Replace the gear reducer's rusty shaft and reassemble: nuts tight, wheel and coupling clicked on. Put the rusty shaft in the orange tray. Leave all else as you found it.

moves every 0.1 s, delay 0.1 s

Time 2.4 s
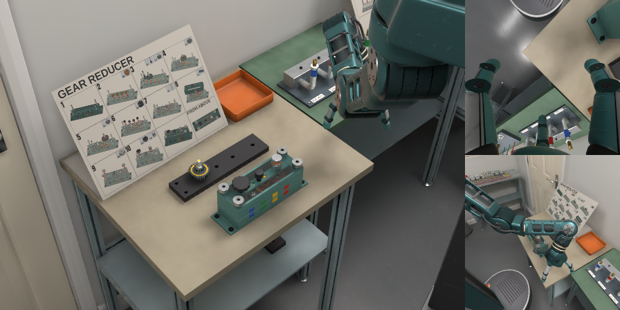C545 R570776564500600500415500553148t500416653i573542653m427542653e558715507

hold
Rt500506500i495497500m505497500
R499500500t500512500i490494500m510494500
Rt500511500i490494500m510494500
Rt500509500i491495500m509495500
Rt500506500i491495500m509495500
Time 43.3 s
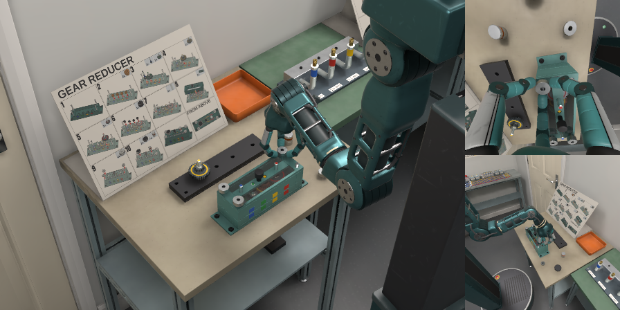C545 R523786542500600500503500400027t500477652i519511651m482511652e558737468

R500499500t500498500i502501500m498501500
R500495500500502500500t500492500i507504501m492505500
R500491499500503500500t500486501i513507501m487507501
R500493499500505500500t500483501i516509501m484509501
R499497499500508500500t500482500i517510500m483510500
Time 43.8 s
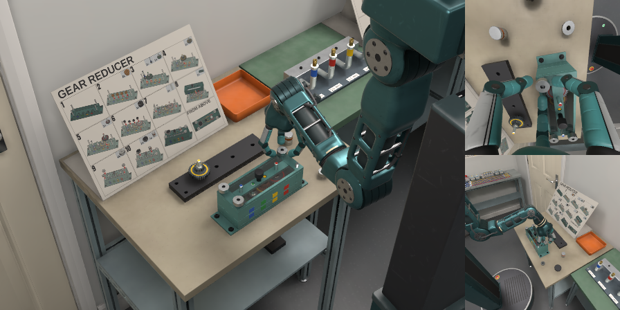C545 R523784541500600500500500400042t500470652i525515652m475514652e557737468

R498500498500509500500t500487500m487507500
R499501497500509500500
R498500497500509500500t500497500i503502500
R498500496499509500500
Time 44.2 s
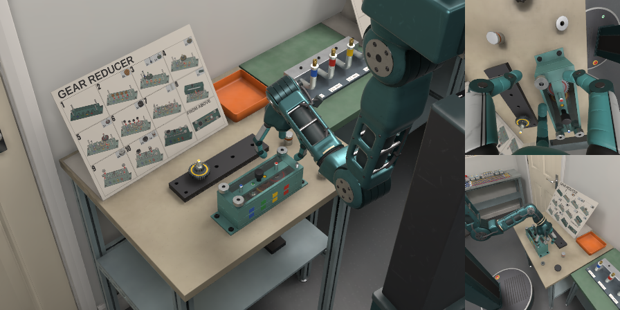C545 R523784541499600501487501401079t500452653i541524652m459524652e557736468

R497500495499509500500
R497500495500510500500
R497500496500510500500
R498500496500509500500
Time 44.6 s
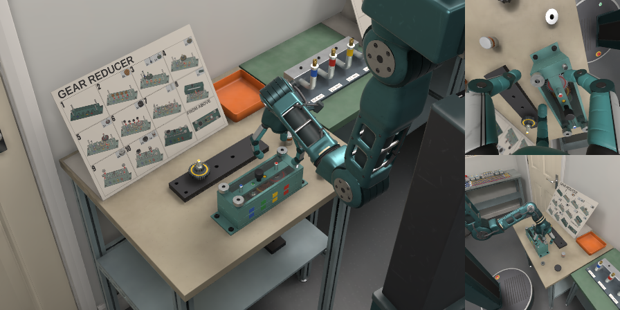C545 R522784539499600500473500404081t500451653i542524652m458524652e556736469

R498500497500509499500
R498500497500509499500
R498500498500509500500
R499502498500508500500
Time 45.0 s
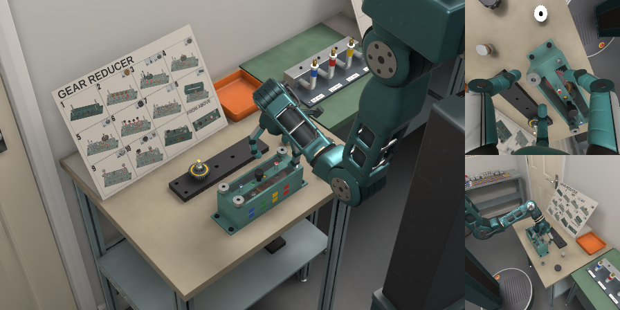C545 R521784537500600501458500409081t500451653i542524652m458524652e554736470

R499505498499506500500
R500507499499504500500
R500504500500502500500
hold
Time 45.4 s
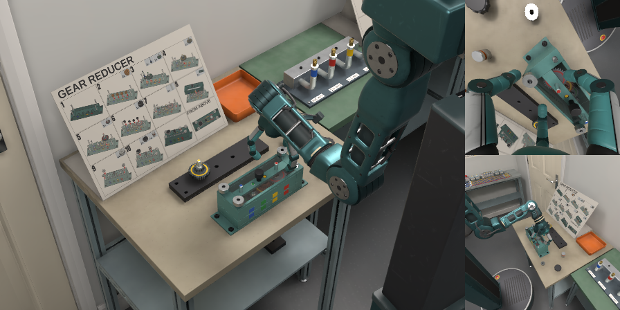C545 R520786536500600500451500413081t500451653i542524652m458524652e554736471

R500500500
hold
hold
R498502496
R495503492
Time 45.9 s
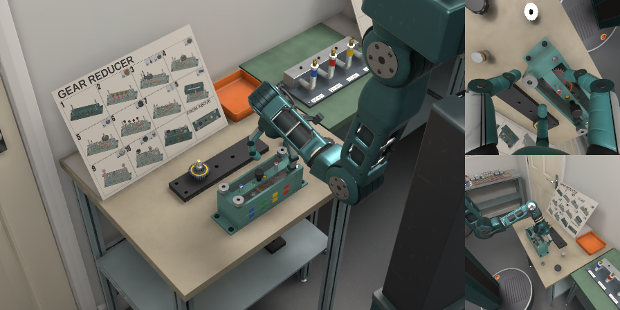C545 R520786536500600500451500413081t500451653i542524652m458524652e554736471

R489502494
R484500497
R484500493t500505500
R488500487t500507499
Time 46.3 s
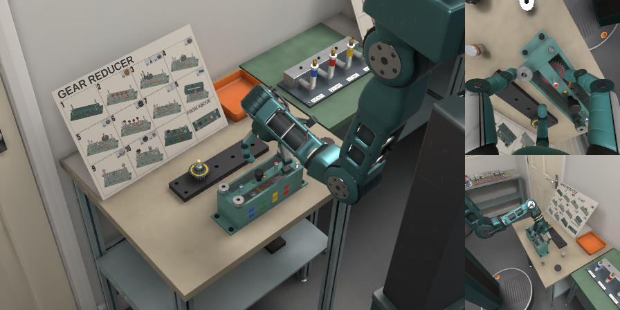C545 R515786534500600501451501413085t500445653i542524652m458524652e552736471

R497500481t500508499
R508501479t500509499
R519500485
R525500494t500502500
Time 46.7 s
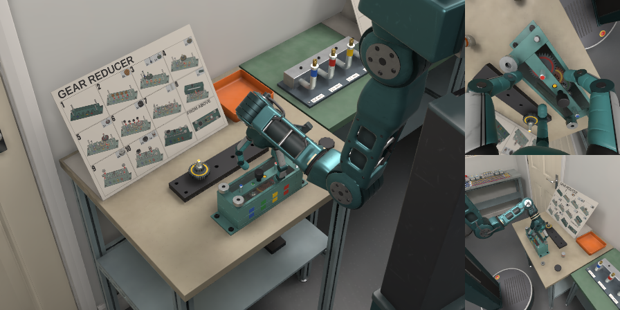C545 R515786527500600501452500412077t500457651i542524652m458524652e556736467

R520500507t500497501
R511501515t500495501
R500501518t500492501
R490500518t500490501
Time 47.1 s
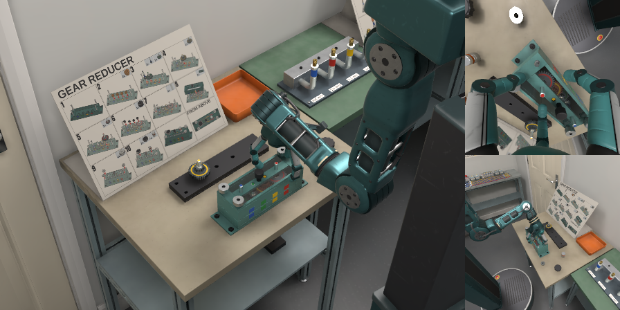C545 R522787531501600500450500413077t500457652i542524652m458524652e556736467

R481499515t500491501
R477499508t500497500
R481500495t500502500
R487500486t500504500
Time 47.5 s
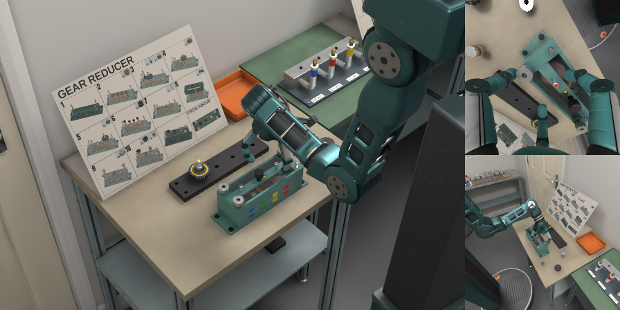C545 R515786535500600500450500413085t500445653i542524652m458524652e552736471

R499500481t500505500
R509500481t500507500
R519500486t500506500
R527501493t500503500
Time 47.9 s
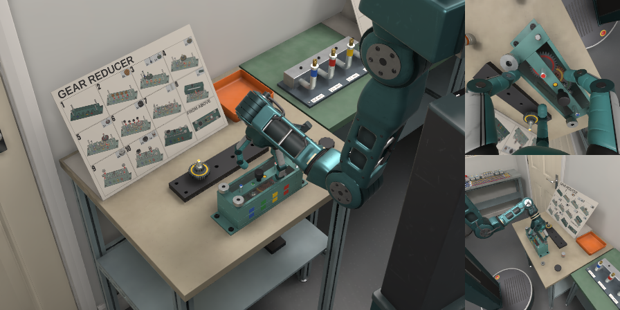C545 R513786528499600501452500412080t500453652i542524652m458524652e554736469

R522500506
R514500515t500493501
R501500520t500490501
R490500520t500489501
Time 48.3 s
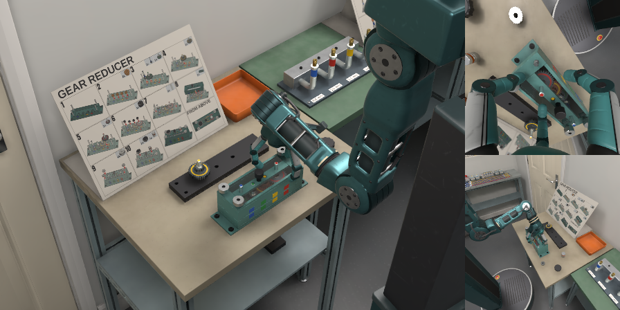C545 R522786531500600500450500413079t500454652i542524652m458524652e556736467

R482500514t500492500
R480500505t500498500
R483500494t500502500
R489499486t500504500
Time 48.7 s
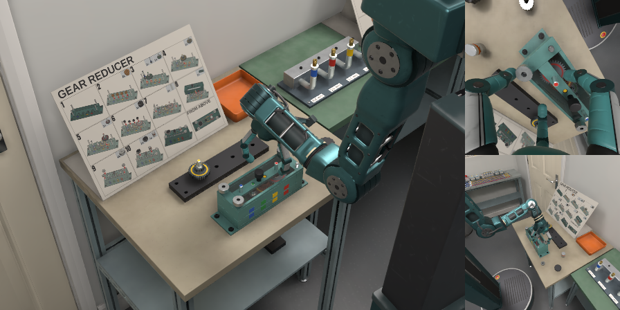C545 R514786534500600500450500413086t500444653i542524652m458524652e552736471

R499499482t500505500
R509500482t500507500
R520501486t500507500
R527501492t500504500
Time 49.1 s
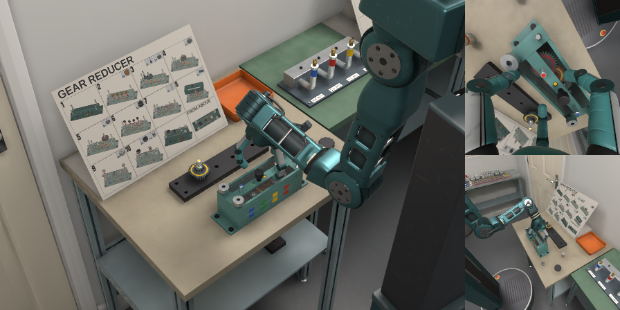C545 R513786529499600501453500412080t500453652i542524652m458524652e554736469

R523500505
R515500516t500493500
R502500520t500491500
R490500520t500490500
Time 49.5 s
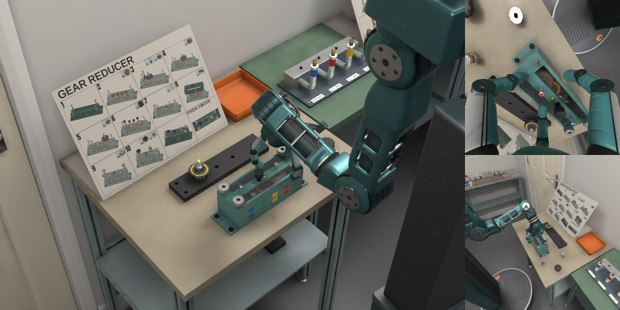C545 R522786531500600500450500413079t500454652i542524652m458524652e556736467

R482500514t500493501
R479499506
R483499494t500503500
R490499486t500504500
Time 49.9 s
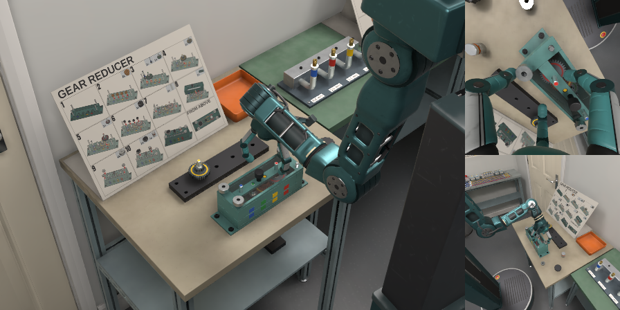C545 R514786534500600500450500413085t500445653i542524652m458524652e552736471

R500499482t500505500
R510500482t500507500
R520501487t500506500
R527501493t500503500
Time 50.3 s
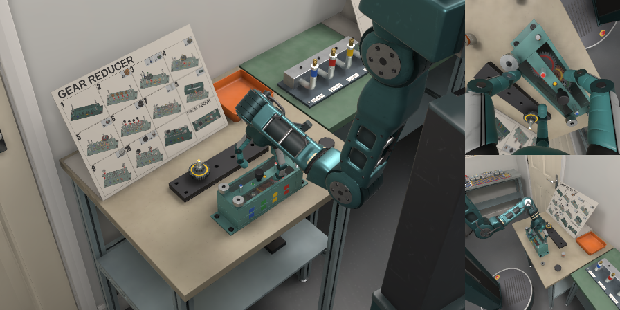C545 R515786528500600500452500412078t500456652i542524652m458524652e555736467

R522500505t500496500
R514500516t500493500
R502500520t500491500
R492500520t500489501
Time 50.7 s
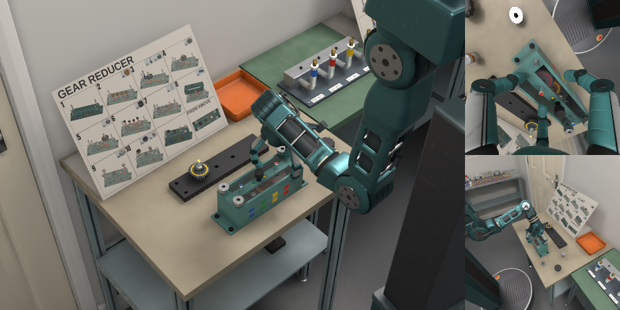C545 R522786530500600499450500413078t500456652i542524652m458524652e556736467

R492501519t500491501
R498502514
R503501506t500501500
Rt500503500
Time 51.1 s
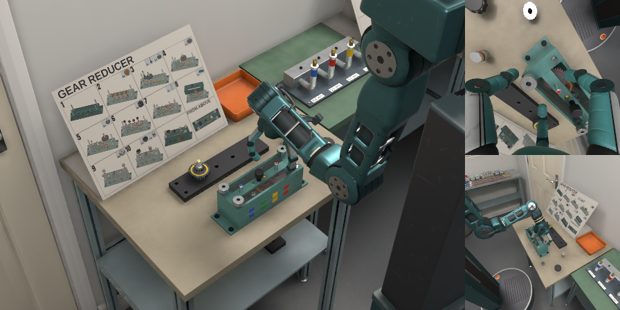C545 R520786537500600500450500413084t500447652i542524652m458524652e554736471

R502499500t500504500
hold
hold
hold
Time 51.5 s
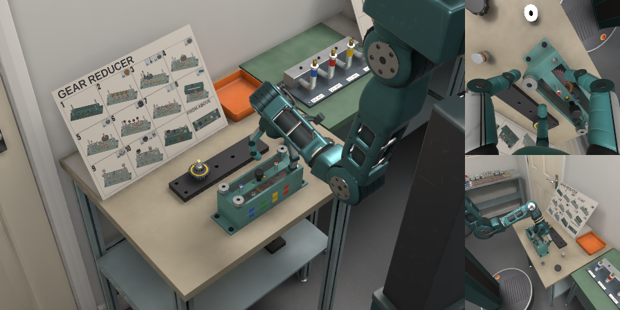C545 R521786536500600500451500413082t500450652i542524652m458524652e554736471

hold
hold
R501493500t500503500i498499500m502499500
R501487501t500508500i493496500m507496500
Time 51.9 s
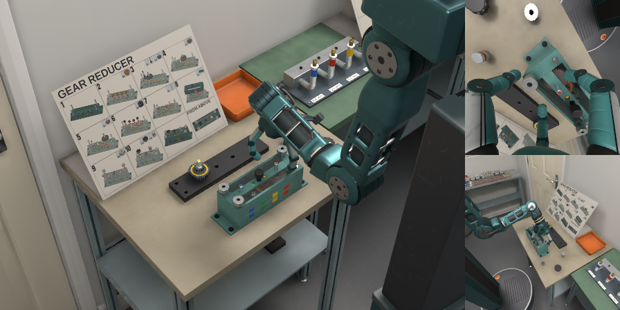C545 R521785536500600500451500413081t500451653i542524652m458524652e554736471

R500489502500501500500t500512500i490494500m510494500
R500494502t500512500i490494500m510494500
R501498502500502500500t500512500i490494500m510494500
R502499502t500512500i490494500m510494500
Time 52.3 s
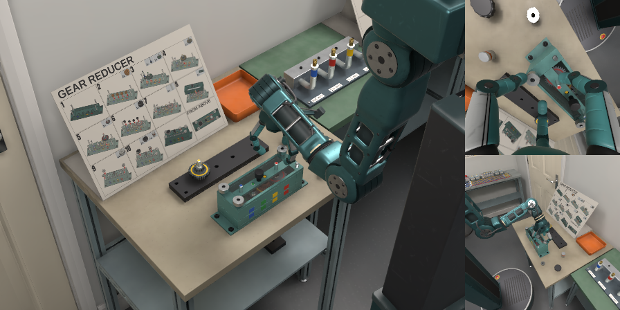C545 R521782537500600500449500414054t500466653i531518653m469518652e553736472

R502500503500502500500t500508500
R502500504500503500500t500506498i492495497m508496497
R503500504500503500500t500502500i498499500m502499500
R503500505500503500500t500502500i498499500m502499500
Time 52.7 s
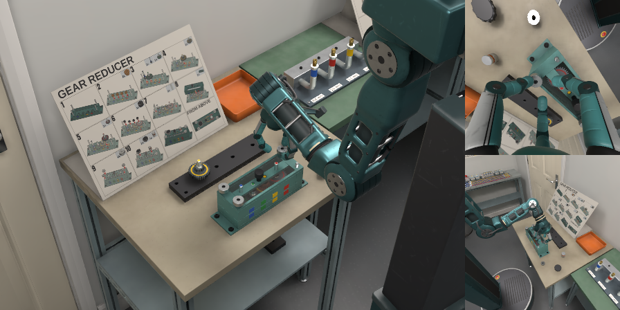C545 R522782539500600500446500416035t500474652i522513651m478513651e553736473

R502500505500503500500t500509497i489494496m511494496
R502500504500503500500t500501500i499500500m500500501
R502500503500503500500t500503499i497498499m503498499
R502501503t500496502i504503503m496502503
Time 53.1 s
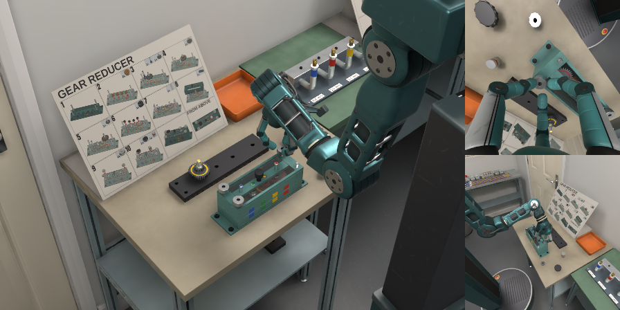C545 R523782541500600500442500418026t500479651i518510650m482511651e552735474

R501503502500501500500m498501501
R501506502500501500500
R501508501500501500500
R500508501
